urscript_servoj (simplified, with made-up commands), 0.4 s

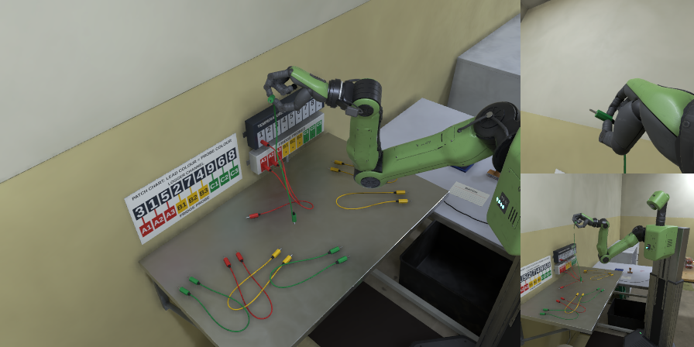R joints 47 24 131 -81 38, 597 -277 504, 90 -2 -44, 39 -42 82, 0, tips 18 36 105, 18 57 108, 7 45 63, -10 43 56. Torso joints 774. Base. Camera 651 602 1030, -2 -76 -65, -99 9 -8
servoj([0.8200, 0.4263, 2.2807, -1.4220, 0.6684])
rq_move(254)
set_thumb([0.018, 0.036, 0.105])
set_index([0.018, 0.057, 0.108])
set_middle([0.007, 0.045, 0.063])
set_ring([-0.010, 0.043, 0.056])
set_torso([0.774])
set_base([0.000, 0.000, 0.0000])

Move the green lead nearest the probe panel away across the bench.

servoj([0.4174, 0.5183, 2.2496, -0.9009, 0.7616])
rq_move(255)
set_thumb([0.021, 0.057, 0.092])
set_index([0.023, 0.036, 0.092])
set_ring([-0.010, 0.044, 0.056])
set_base([0.000, 0.000, 0.0003])
